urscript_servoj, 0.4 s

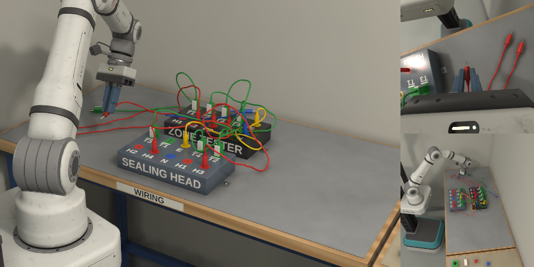R joints -35 38 88 7 83 31, 449 304 100, -46 -17 -87, -6 99 -16, 11. Torso joints 481. Base. Camera -534 -1001 805, 65 63 -43, 70 -71 2
servoj([-0.6062, 0.6676, 1.5329, 0.1285, 1.4439, 0.5363])
rq_move(229)
set_torso([0.481])
set_base([0.000, 0.000, 0.0000])

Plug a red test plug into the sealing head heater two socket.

servoj([-0.6131, 0.4738, 1.7283, -0.0015, 1.2559, 0.7781])
rq_move(255)
